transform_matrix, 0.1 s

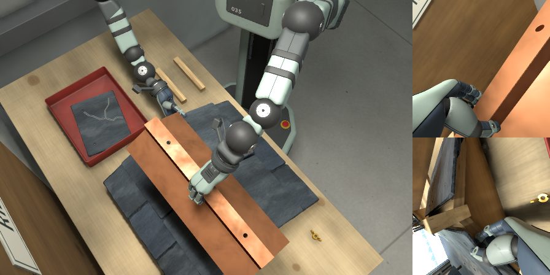R 449 -56 933, 15 94 30, 32 24 -92, 1, tips 12 34 104, 20 47 105, 3 48 105, -11 48 102. L 679 145 1092, 0 0 -100, -91 41 0, 34, tips 13 -13 105, 18 -60 106, 3 -60 105, -11 -60 102. Base. Camera 973 325 2037, -40 -23 -89, -48 88 -1
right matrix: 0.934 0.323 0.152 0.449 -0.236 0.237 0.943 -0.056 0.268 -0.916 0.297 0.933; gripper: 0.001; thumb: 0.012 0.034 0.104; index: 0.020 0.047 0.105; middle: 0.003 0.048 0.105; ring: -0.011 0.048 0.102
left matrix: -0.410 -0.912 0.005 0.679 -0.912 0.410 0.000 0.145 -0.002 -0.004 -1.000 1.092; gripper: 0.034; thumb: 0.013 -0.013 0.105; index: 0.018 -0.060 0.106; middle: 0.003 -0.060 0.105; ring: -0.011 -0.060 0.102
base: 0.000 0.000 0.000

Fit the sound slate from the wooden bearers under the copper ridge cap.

right matrix: 0.931 0.333 0.149 0.446 -0.235 0.236 0.943 -0.056 0.279 -0.913 0.298 0.930; gripper: 0.000; thumb: 0.015 0.059 0.091; index: 0.017 0.035 0.100; middle: 0.004 0.037 0.100; ring: -0.010 0.043 0.100
left matrix: -0.410 -0.912 0.006 0.678 -0.912 0.410 0.001 0.144 -0.003 -0.005 -1.000 1.097; gripper: 0.020; thumb: 0.013 -0.043 0.096; index: 0.017 -0.043 0.101; middle: 0.003 -0.052 0.102; ring: -0.010 -0.056 0.101
